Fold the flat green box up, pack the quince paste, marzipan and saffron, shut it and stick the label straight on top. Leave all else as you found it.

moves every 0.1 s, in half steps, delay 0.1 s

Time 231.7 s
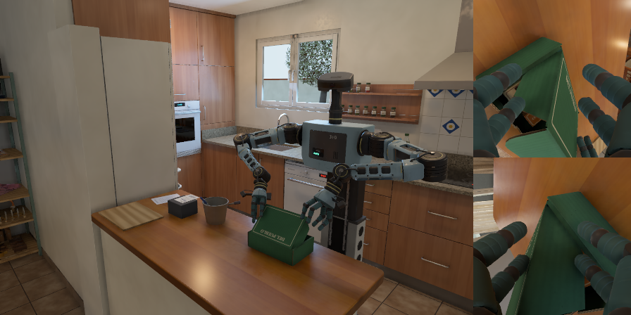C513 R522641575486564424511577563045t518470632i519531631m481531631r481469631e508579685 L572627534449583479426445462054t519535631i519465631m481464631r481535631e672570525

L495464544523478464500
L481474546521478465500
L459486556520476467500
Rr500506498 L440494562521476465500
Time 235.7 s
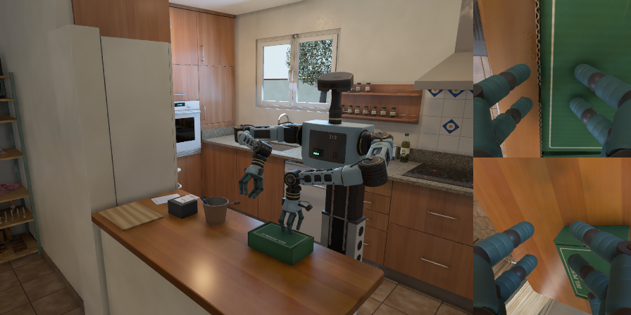C513 R512621597468585459580548536031t518476631i519523631m481524631r481477631e508567692 L557649565497600497432496427039t519528631i519472631m481472631r481527631e625577532

hold
hold
L501500498
hold
hold
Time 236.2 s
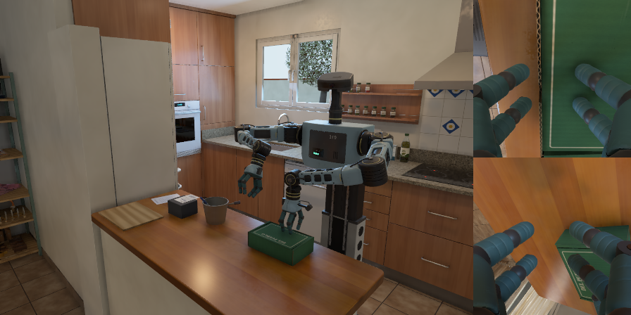C513 R511621598468586461582546534031t518476631i519523631m481524631r481477631e508567692 L557649565497600497432496427040t519529631i519472631m481471631r481530631e625577532

Lt499503500
hold
hold
R502498505501504498500 L503502499
R498496510502510496500 L503504499r500501500
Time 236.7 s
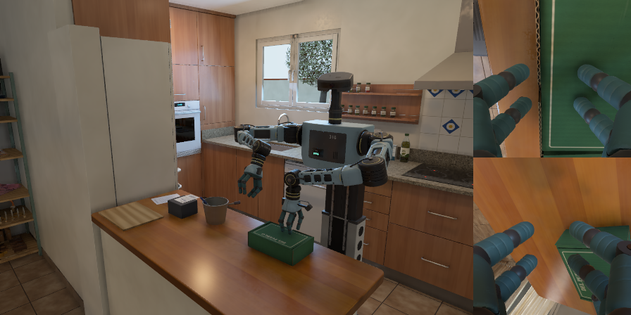C513 R511621598468586461582546534031t518476631i519523631m481524631r481477631e508567693 L557649565497600497432496427043t518531631i519472631m481471631r481530631e625577532

R496494514501514494500 Lt500500501
R495494515502516492500 L502506496
R491494524502522490500 Lt501499500
R484494534504530486500 L502506496501500498500t501499500r500499500
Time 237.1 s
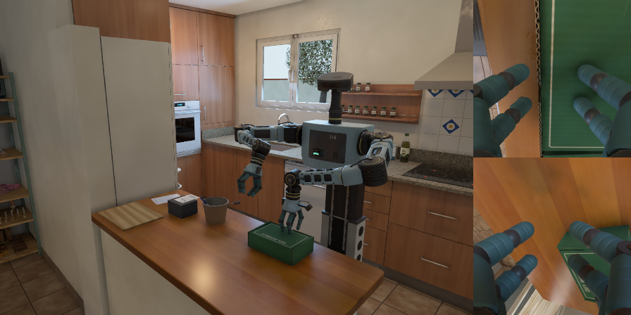C513 R510620600468587464586543528031t518476631i519523631m481524631r481477631e508566694 L557649565497600497432495427042t518530631i519472631m481471631r481531631e625577532

R478494543506540483500 Lr500498500
R474492547507544481500
R475492550506546478500 Lr500498500
R474492552506546478500 Lt500499500
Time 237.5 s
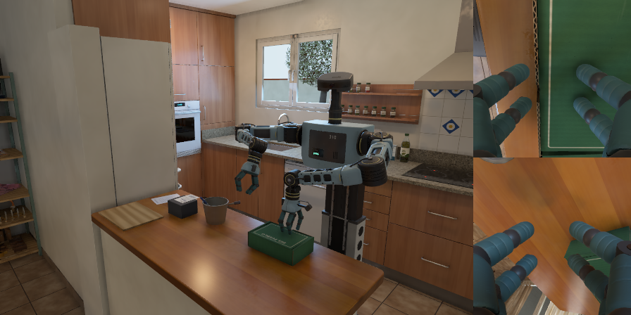C513 R507619607470591472593535511031t518476631i519523631m481524631r481477631e509566697 L557649565497600497432496427041t519529631i519472631m481471631r481530631e624577532

R474492552506546478500
R473492554507548479500 Lr500498500
R473492554507548481500
R474492552507548481500 Lr500498500
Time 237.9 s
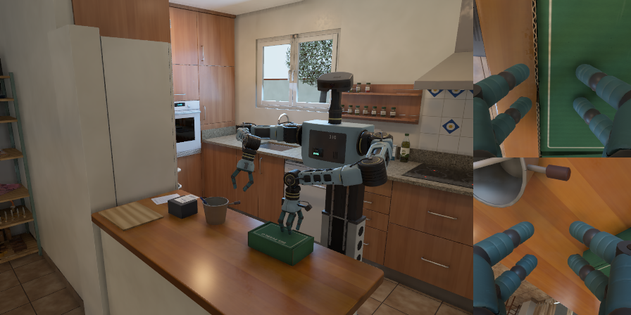C513 R502618615475595482597523488031t518476631i519523631m481524631r481477631e511565702 L556649565497600497432496427041t519529631i519472631m481471631r481530631e624577532

R474492552505546480500 Lt500500501
R474492552506546478500
R473492554506546478500 Lr500497500
R471492553506546478500 Lr500499500
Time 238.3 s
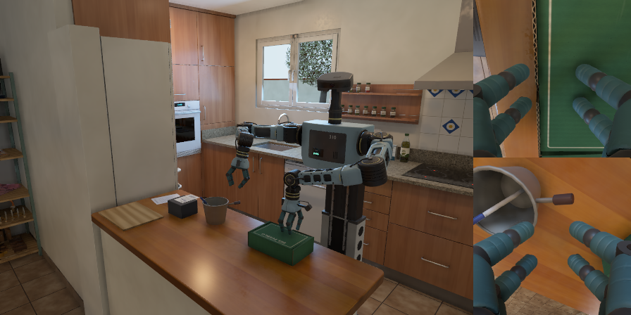C513 R498617623482598490593513464031t518476631i519523631m481524631r481477631e513565706 L557649565497600497432496427041t518529631i519472631m481471631r481529631e624577532

R471492553507546479500
R471492553507546479500 Lt501499500r500501500
R471492553507546481500
R474492552507546481500
